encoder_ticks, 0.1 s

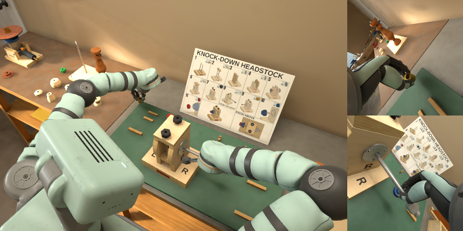R joints 128 61 -117 130 -135 61 -99, 450 -114 149, -1 -1 -100, 98 18 -1, 7, tips 14 33 103, 18 54 106, 4 51 106. L joints 101 42 -116 53 -121 93 -95, 651 336 73, 0 0 -100, -18 -98 0, 15, tips 13 -25 105, 20 -53 105, 5 -52 105. Torso joints 241. Base. Camera -18 -257 908, 58 36 -74, 50 -87 -3
3502,2747,714,3532,515,2738,916,7,14,33,103,18,54,106,4,51,106,3201,2528,733,2656,677,3107,970,15,13,-25,105,20,-53,105,5,-52,105,241,0,0,2048

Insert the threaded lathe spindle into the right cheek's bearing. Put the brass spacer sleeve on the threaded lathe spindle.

3502,2734,720,3527,517,2743,922,0,14,44,99,18,50,105,4,44,103,3202,2528,733,2657,677,3107,971,0,14,-35,102,19,-49,104,5,-47,103,241,0,0,2048
